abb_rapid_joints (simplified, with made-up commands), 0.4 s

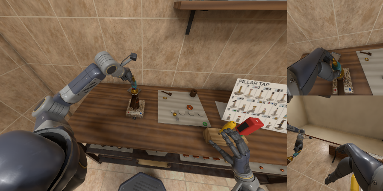R joints 86 -7 -34 89 125 -102 -95, 378 -233 179, 71 70 5, -10 2 100, 96, tips 15 -12 123, 21 106 124, 4 106 125, -13 107 122, -28 104 102. L joints 57 78 -62 106 56 -86 74, 546 233 266, 20 -37 -91, -88 -48 0, 16, tips 15 -26 124, 15 -69 125, 7 -45 63, -10 -43 56, -22 -42 51. Torso joints 549. Base. Head 18 44. Camera 111 26 615, 68 22 -70, 31 -95 0
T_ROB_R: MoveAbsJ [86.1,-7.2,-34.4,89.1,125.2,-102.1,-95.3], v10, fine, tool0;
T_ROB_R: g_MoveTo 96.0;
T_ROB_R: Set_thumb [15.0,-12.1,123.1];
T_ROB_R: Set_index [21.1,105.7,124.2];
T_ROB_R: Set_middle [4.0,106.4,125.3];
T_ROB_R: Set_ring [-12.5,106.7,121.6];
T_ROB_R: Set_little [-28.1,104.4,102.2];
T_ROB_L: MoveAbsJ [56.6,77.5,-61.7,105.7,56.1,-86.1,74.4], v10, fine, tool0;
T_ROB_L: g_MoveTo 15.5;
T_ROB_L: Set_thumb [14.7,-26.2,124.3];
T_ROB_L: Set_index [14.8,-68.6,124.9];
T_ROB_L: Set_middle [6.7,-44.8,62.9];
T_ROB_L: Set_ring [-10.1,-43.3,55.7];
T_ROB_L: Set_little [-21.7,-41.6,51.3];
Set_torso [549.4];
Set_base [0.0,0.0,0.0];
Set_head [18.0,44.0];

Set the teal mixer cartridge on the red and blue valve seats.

T_ROB_R: MoveAbsJ [84.3,-5.7,-33.7,86.4,127.2,-103.1,-97.2], v30, fine, tool0;
T_ROB_R: Set_thumb [14.9,-12.0,123.1];
T_ROB_R: Set_index [21.1,105.6,124.3];
T_ROB_R: Set_ring [-12.6,106.7,121.6];
T_ROB_L: MoveAbsJ [56.8,77.3,-61.8,105.8,56.2,-85.8,73.9], v10, fine, tool0;
T_ROB_L: g_MoveTo 0.4;
T_ROB_L: Set_thumb [14.9,-44.1,119.3];
T_ROB_L: Set_index [17.6,-51.4,120.8];
T_ROB_L: Set_middle [6.7,-44.9,62.8];
T_ROB_L: Set_ring [-10.4,-42.8,55.6];
T_ROB_L: Set_little [-21.2,-41.2,51.7];
Set_base [0.0,-0.2,0.0];
